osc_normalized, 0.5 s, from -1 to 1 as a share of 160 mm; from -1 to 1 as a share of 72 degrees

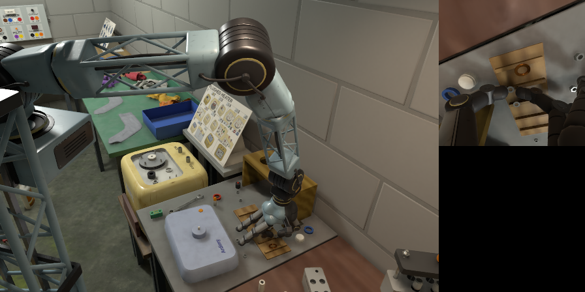R 376 -656 17, 6 3 -100, -31 95 1, 13, tips 0 -19 158, 30 124 157, 0 17 160, -30 125 157. Camera -456 -643 878, 83 19 -52, 23 -97 0

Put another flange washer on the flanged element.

[0.001, -0.001, -0.008, 0.000, 0.000, 0.000, 0.96, 0.000, 0.033, 0.005, 0.000, 0.000, 0.000, 0.000, -0.033, 0.000, 0.000, 0.000, 0.000]
